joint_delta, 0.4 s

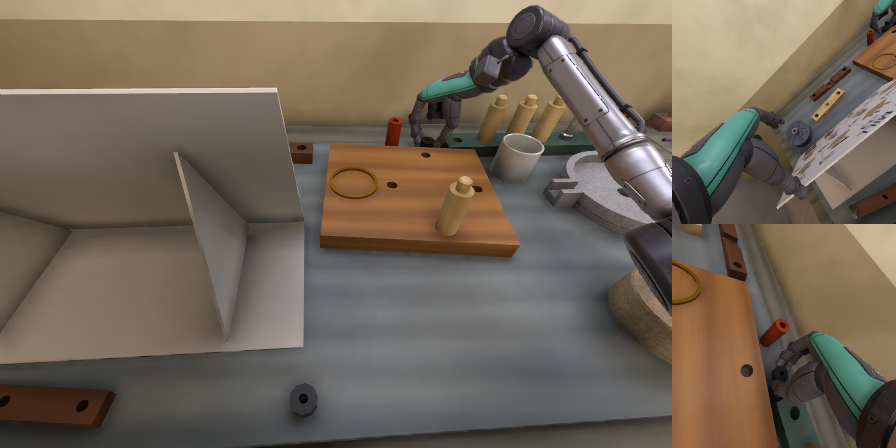R joints 87 28 -38 54 69 -78 -34, 731 -225 37, 0 0 -100, 71 71 0, 20, tips 15 29 124, 23 64 126, 6 63 125, -10 41 57, -21 41 52. L joints 101 70 -24 107 89 -114 22, 442 350 319, 0 0 -100, -99 17 0, 96, tips 15 12 123, 24 -105 124, 6 -106 125, -10 -40 66, -21 -39 60. Torso joints 119. Base. Head -4 29. Camera 222 -6 347, 68 -6 -73, -6 -100 2

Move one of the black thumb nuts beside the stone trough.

R461613524677544446579485t501511497i500494499m500494498r500501499l500501499 L502499500500500499501500t500500500i499500500m500500500r500499501l501501500 B500500500 E500501
